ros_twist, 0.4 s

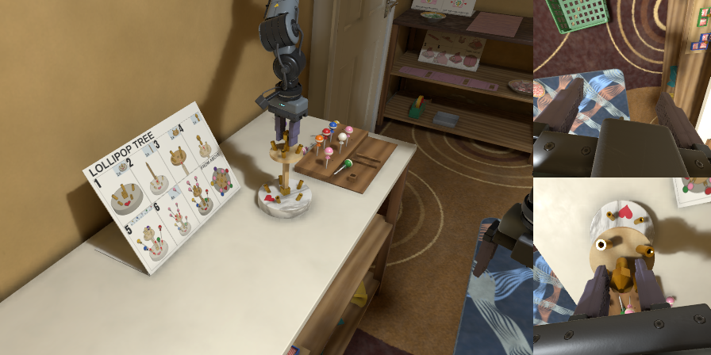R 361 -368 222, 0 0 -100, 12 -99 0, 34. L 535 285 309, 0 0 -100, 0 -100 0, 94. Base. Camera 1113 354 814, -56 -60 -57, -73 68 1

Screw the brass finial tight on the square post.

right_twist: {linear: {x: 0.001, y: 0.000, z: 0.000}, angular: {x: 0.00, y: 0.00, z: 2.03}}
right_gripper: {position: 0.034}
left_twist: {linear: {x: 0.000, y: 0.000, z: 0.000}, angular: {x: 0.00, y: 0.00, z: 0.00}}
left_gripper: {position: 0.094}
cmd_vel: {linear: {x: 0.000, y: 0.000}, angular: {z: 0.000}}
